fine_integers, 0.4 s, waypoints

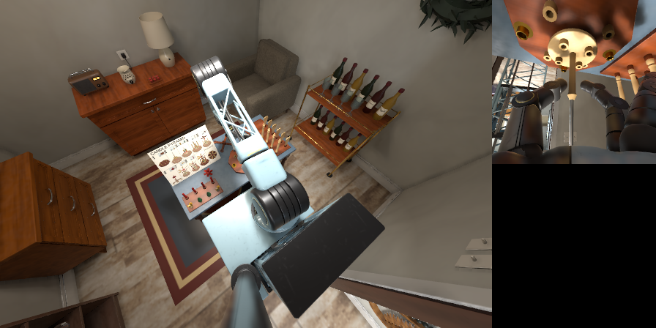R 570 -214 145, -59 -22 -78, 32 -95 3, 24, tips 0 -25 176, 30 123 159, 0 22 178, -30 123 159. Camera -5 166 1150, 40 -28 -87, -57 -82 0
57007,-21390,14491,28121,4460,-9808,2388,0,-2498,17601,3034,12273,15882,0,2219,17808,-3034,12268,15886

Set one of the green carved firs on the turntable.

59321,-17630,17167,28232,4135,-9404,4876,0,-3705,17606,3034,12535,15667,0,3485,17810,-3034,12531,15671
